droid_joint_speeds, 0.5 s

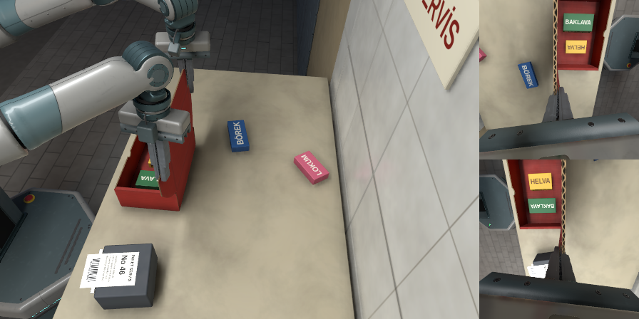R joints 113 16 -104 62 -72 100 -38, 725 -152 202, -2 -12 -99, 99 -16 0, 2. L joints 109 18 -96 62 102 -104 -37, 725 158 203, -2 12 -99, -99 -16 0, 2. Torso joints 535. Base. Camera 933 -628 815, -5 66 -75, 100 9 1

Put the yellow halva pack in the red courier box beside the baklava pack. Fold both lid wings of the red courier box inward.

[0.05, 0.00, -0.07, 0.05, 0.18, -0.01, 0.97, 0.97, 0.03, 0.00, -0.05, 0.04, 0.16, -0.01, 1.00, 0.97, -0.002, 0.000, 0.000, 0.000]
